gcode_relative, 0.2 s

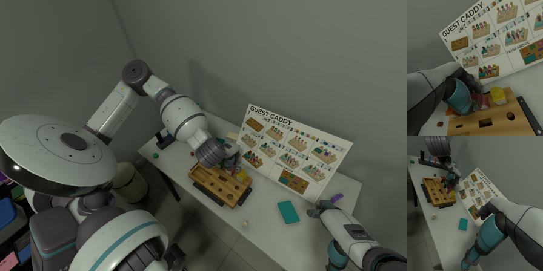R 453 -566 1064, 0 1 -100, 83 56 0, 119, tips 21 -14 152, 30 130 154, 6 130 155. L 590 -186 910, -1 2 -100, -98 -18 0, 18, tips 22 -37 153, 35 -73 155, 9 -76 154. Camera 221 -454 1634, 45 50 -74, 63 -76 -13

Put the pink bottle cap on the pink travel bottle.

T2 G91 G1 X-0.2 Y-0.7 Z-0.2 A0.1 B-0.1 C-20.3 S2.5
T2 M100 (index) -0.5 1.0 -0.8
